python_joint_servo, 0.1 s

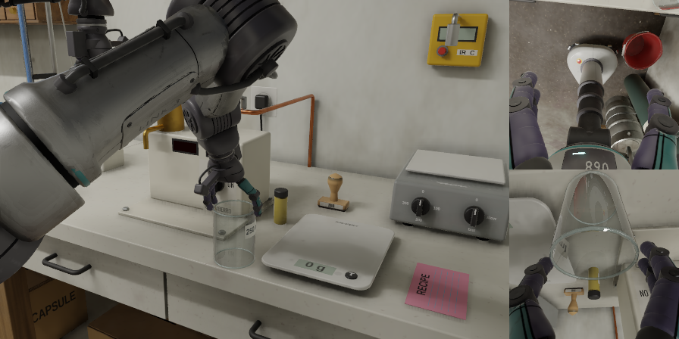R joints 124 24 39 93 -77 -44 -34, 436 -145 912, 38 1 -93, -3 100 -1, 69, tips 0 -39 96, 8 41 98, -8 41 98. L joints 129 9 77 76 128 94 -26, 326 9 1072, 0 0 -100, 0 -100 0, 83, tips 0 50 96, 8 -49 97, -8 -49 97. Torso joints 284. Camera -115 -459 1169, 85 43 -29, 46 -89 1
right.servo_j([2.171, 0.424, 0.676, 1.630, -1.344, -0.765, -0.590])
right.gripper.move(0.069)
right.move_thumb(0.000, -0.039, 0.096)
right.move_index(0.008, 0.041, 0.098)
right.move_middle(-0.008, 0.041, 0.098)
left.servo_j([2.247, 0.157, 1.347, 1.323, 2.240, 1.648, -0.456])
left.gripper.move(0.083)
left.move_thumb(0.000, 0.050, 0.096)
left.move_index(0.008, -0.049, 0.097)
left.move_middle(-0.008, -0.049, 0.097)
torso.move(0.284)

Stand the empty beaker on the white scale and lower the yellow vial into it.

right.servo_j([2.134, 0.408, 0.644, 1.633, -1.388, -0.711, -0.546])
right.gripper.move(0.057)
right.move_thumb(0.000, -0.027, 0.097)
right.move_index(0.008, 0.031, 0.099)
right.move_middle(-0.008, 0.031, 0.099)
left.servo_j([2.247, 0.157, 1.347, 1.324, 2.240, 1.647, -0.455])
